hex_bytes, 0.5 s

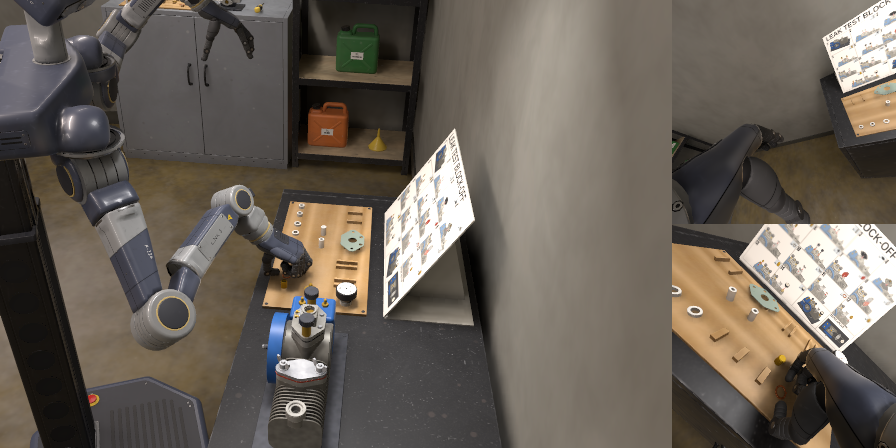R -76 887 1136, 0 100 0, 100 0 9, 17, tips 17 24 106, 17 69 108, 7 43 74, -10 40 66, -21 39 60. L -259 528 1594, 0 100 0, -95 0 -32, 96, tips 15 12 123, 21 -106 124, 4 -106 125, -13 -107 122, -28 -104 102. Base. Camera 887, 2 55 84, 100 -4 0

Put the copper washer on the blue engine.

8078048247F57FB801D25800800800800800800800800800800800800800800800800800800800800800000800800800800800800800800800800800800800800800800800800
